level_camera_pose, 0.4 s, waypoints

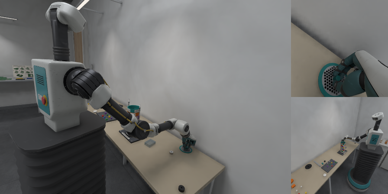R 334 590 878, 0 100 0, 80 0 60, 6, tips 15 34 124, 24 56 125, 6 56 125, -10 40 65, -21 39 58. Base. Camera 609, 2 26 97, 100 -7 0
R583648470500600500580500560006t500500500i500500500m500500500r500500500l500500500 B500500500

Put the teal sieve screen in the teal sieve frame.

R583645470500600500580500560000t501512496i498493498m499494498r500500496l501500496
